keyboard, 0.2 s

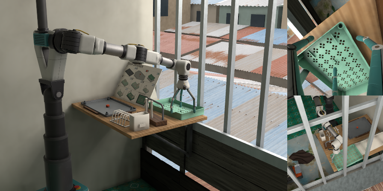R 254 706 2256, 0 100 0, -88 0 47, 155, tips 0 -84 199, 73 42 200, -72 41 200. Base. Camera 751, 0 26 97, 100 0 0

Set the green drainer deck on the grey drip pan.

> f14 s1 x10 thumb 0 5 1 index -5 -3 1 middle 5 -3 1
